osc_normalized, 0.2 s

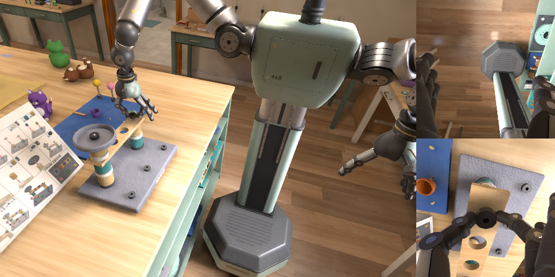R 272 -555 1036, -1 1 -100, -35 94 2, 23, tips 0 -21 145, 23 87 141, 0 20 146, -23 78 145. L 415 250 1150, 0 0 -100, 0 -100 0, 126, tips 0 76 145, 23 -74 147, 0 -74 147, -23 -74 147. Base. Camera 980 -33 1611, -75 -22 -63, -33 94 7

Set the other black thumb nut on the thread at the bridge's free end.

[-0.003, -0.004, -0.005, 0.008, -0.012, 0.629, 0.87, 0.000, 0.000, 0.000, 0.000, 0.000, 0.000, 0.000, 0.000, 0.000, 0.000, 0.000, 0.000, 0.000, 0.000, 0.000, 0.000, 0.000, 0.000, -1.00, 0.000, 0.000, 0.000, 0.000, 0.000, 0.000, 0.000, 0.000, 0.000, 0.000, 0.000, 0.000, 0.000, 0.000, 0.000]
